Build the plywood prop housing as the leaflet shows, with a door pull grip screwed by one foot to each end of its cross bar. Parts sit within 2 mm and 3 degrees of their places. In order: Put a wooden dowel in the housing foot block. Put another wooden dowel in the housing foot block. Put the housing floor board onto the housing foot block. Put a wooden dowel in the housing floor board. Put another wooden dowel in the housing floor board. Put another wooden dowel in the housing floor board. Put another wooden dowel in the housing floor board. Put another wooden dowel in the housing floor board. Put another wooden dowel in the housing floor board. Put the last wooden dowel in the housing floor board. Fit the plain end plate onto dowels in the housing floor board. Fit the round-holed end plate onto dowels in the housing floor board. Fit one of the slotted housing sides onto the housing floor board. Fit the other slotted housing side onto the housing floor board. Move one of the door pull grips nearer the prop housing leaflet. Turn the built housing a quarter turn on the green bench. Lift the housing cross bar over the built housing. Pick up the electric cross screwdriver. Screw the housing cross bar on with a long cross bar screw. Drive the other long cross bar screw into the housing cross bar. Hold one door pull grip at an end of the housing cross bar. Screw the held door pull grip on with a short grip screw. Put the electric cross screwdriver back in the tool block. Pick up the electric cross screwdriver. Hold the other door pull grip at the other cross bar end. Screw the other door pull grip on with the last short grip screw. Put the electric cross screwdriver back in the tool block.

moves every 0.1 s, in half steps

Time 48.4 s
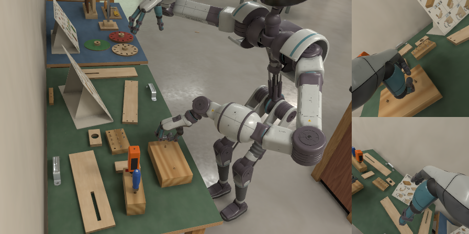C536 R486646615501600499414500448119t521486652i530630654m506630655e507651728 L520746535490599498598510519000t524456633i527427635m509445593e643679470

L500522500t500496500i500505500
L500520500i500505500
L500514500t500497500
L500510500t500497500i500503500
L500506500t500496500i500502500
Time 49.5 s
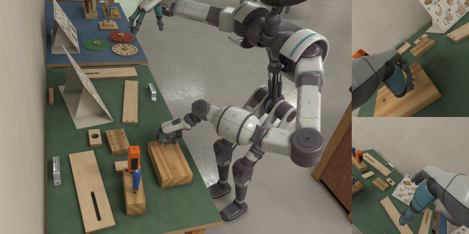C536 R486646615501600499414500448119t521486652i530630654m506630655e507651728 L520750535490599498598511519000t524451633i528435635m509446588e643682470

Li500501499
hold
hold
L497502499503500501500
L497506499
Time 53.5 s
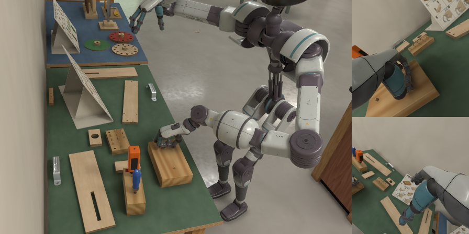C536 R487646616500600499414500448119t521486652i530630654m506630655e507651728 L519757535488599499597512519000t523451624i530434626m508445589e643685472

Lt501503506i498496507m501500496
Lt501506507i498494508
Lt501508508i498492509m500500499
Lm500501502
hold
L501536497i498493509m500500503
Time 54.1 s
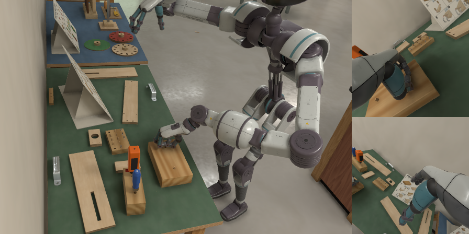C536 R487646616500600499414500448119t521486652i530630654m506630655e507651728 L519757535488599499597512519000t523451624i530434626m509446587e643686472

L501518497t501507508
L501498497t501512509i498489507m499500506e500490496
L501478497t502512509i498488507e499482494
L501462497t501511509i498493504e501476493
L502448499t500502502i499498502e501474493
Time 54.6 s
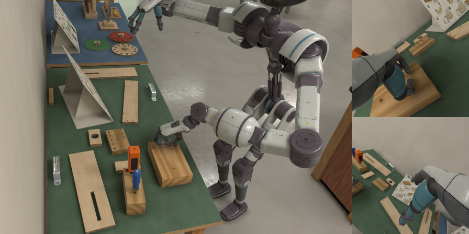C536 R486646615501600499414500448119t521486652i530630654m506630655e507651728 L519752534490599499598510519009t525463635i527422636m508446593e643682471

L503454501t500498499i500501500e499476494
L501472502t499496497i500502499
L498484501t500497498
hold
L500500500t500499500
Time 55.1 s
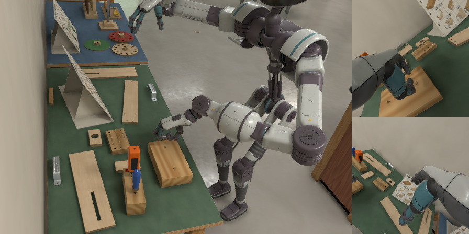C536 R486646615501600499414500448119t521486652i530630654m506630655e507651728 L519744534490599498598511519005t524460633i526423636m508446593e642679470

Lt500499500
hold
hold
hold
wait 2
L501504502
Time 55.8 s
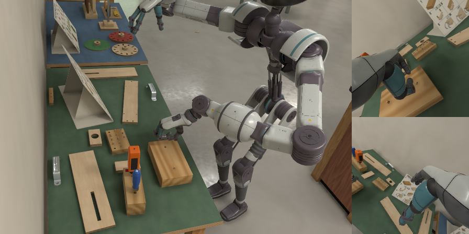C536 R486646615501600499414500448119t521486652i530630654m506630655e507651728 L519744534490599498598510519004t524459633i526423636m508446593e642679469

hold
hold
hold
R501510502499508498500t500503501i500497501m500497500 L508500485500494500500
R503520505497516495500t500506501i500493501m500493500 L520498468500486500500
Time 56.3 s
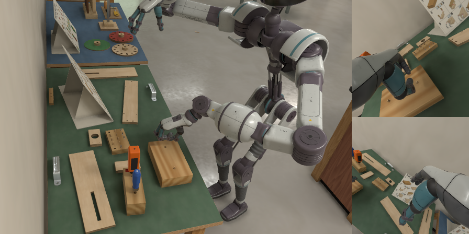C536 R486647615502600498412501452119t521488652i530628654m506629654e507651729 L520744533490599498597511522004t524459633i526423636m508446593e643679469

R506532508496526491500t500510501i500490501m500490500 L534494446500478500500
R508538512495532489500t500511501i500490500m500489500 L542490431500472500500e553486486
R509542514495534489500t500504501i500499500m500499500e509500518 L549488421500472500500e559480485
R506542517497536488500t500517501i500491501m500495500e510488522 L550488418500472500500e565478487
R504538518498536487500t500501500i500498500m500498500e508488516 L551488416500472500500e566482490
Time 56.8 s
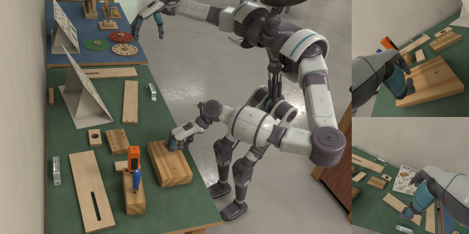C536 R488656618509599493403507476099t521500654i530618655m506620655e509652732 L531742516490599496590511542004t524459633i526423636m508446593e657676466

R500536518498536486500t500500499m500495500e506488513 L551486416499474498500e563478492
R496536515499536485500t500499500i500500499e504488509 L552492415499474498500e561478493
R492532515500536487500t501517500i500490501m500493500e502490504 L549488417499472498500e557476495
R487530515502536486500t500500499i500499500m500499500e500488500 L547490422500472500500e550480498
R485532514502534486500t500507500i500494500m500496500e500486500 L541492429499472498500
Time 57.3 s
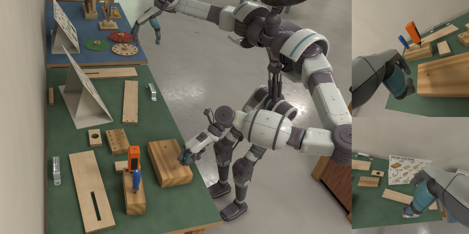C536 R487666623520597487403521511082t522509654i530610655m506613655e510649734 L545738493491599494576510565004t524459633i526423636m508446593e673670465

R483536510505534487500t499489499i500506499m500503500e496482497 L532494447499478498500
R481540507505536487500m500502500e495482494 L519494466499484498500
R483552502506536488500e493484490 L510500484
R486560498506536490500e492478484
R491572495509536491500e490480483
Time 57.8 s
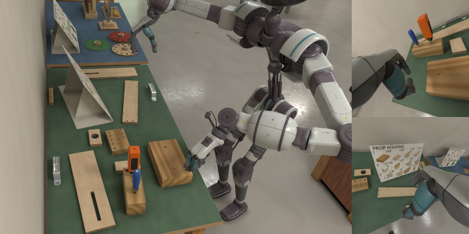C536 R483678623526595484415530542093t521501653i530615655m506615655e509644733 L548737486493600493569510572004t524459633i526423636m508446593e677668465

R496578495510536493500e488484479
R499588494510536493500e486488476
R501590493511536495500e484494472
R504592494511536495500e483494464
R505592496512536497500e483498464
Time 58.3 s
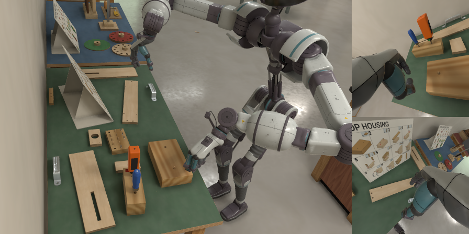C536 R483701622526595484435530570093t521501653i530615655m506615655e505642726 L548737486493599493569510572004t524459633i526423636m508446593e677668465

R504586498513538498500e483500464
R504584500513536498500e483500464
R501578502511536499500e484506463
R500572504511536499500e486514467
R501566506511536499500e487504468
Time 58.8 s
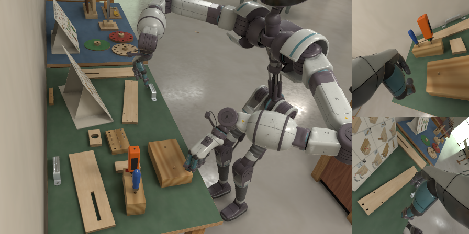C536 R484722623523596486462522590093t521501653i530615655m506615655e501643716 L548737486493599493569510572004t524459633i526423636m508446593e677668465

R498566510511536499500e487502464
R495554509511538499500
R494550512511538499500
R493546512511536499500 L500502500
R491540513509536500500
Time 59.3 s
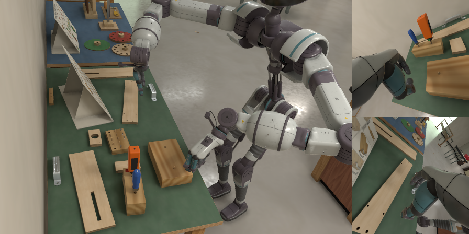C536 R482736625519598488495513599093t521501653i530615655m506615655e499646710 L548737486493599493569510572004t524459633i526423636m508446593e677668465

R492536515509536500500
R492532515509538500500
R489528514509538500500
R487524515509536500500e497510490
R488522517509536500500e498508492
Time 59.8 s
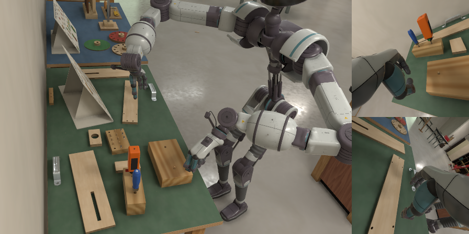C536 R479743630515598490528505596093t521501653i530615655m506615655e498651707 L548737486493600493569510572004t524459633i526423636m508446593e677668465

R485518516510538502500
R486516518508538503500
R485512516507536501500
R488510517507538501500
R487510515505538502500
